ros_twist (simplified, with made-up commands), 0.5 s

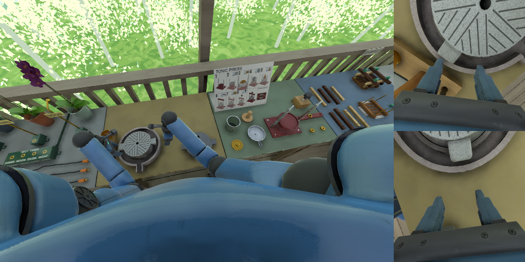R 439 144 852, -2 25 -97, 100 9 0, 58. L 398 437 857, 12 -8 -99, -85 -52 -6, 58. Base. Camera 93 -7 1597, 46 -5 -89, -11 -99 0

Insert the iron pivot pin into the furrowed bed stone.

right_twist: {linear: {x: -0.018, y: -0.211, z: -0.007}, angular: {x: 0.21, y: 0.02, z: -0.01}}
right_gripper: {position: 0.058}
left_twist: {linear: {x: -0.052, y: 0.029, z: 0.008}, angular: {x: 0.03, y: -0.23, z: 1.07}}
left_gripper: {position: 0.058}
cmd_vel: {linear: {x: 0.000, y: 0.000}, angular: {z: 0.000}}
